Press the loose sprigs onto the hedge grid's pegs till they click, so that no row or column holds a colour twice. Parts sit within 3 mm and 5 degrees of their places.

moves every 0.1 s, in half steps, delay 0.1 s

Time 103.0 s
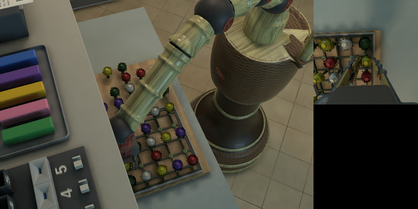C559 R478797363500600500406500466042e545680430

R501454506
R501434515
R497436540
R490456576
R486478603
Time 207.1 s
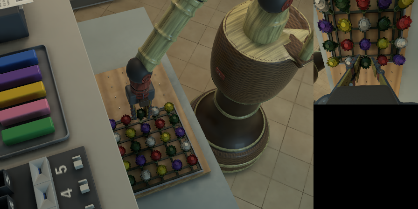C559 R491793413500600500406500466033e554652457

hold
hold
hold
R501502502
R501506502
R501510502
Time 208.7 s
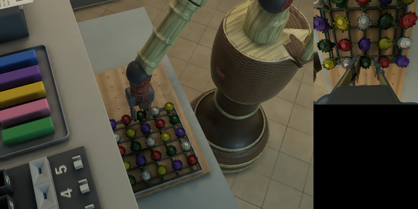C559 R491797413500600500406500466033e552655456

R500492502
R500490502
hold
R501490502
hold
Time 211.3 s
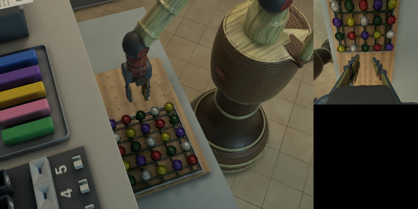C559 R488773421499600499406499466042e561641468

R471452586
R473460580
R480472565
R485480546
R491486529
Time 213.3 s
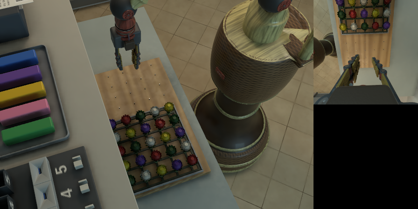C559 R479759446500600500406500466042e563635480

done
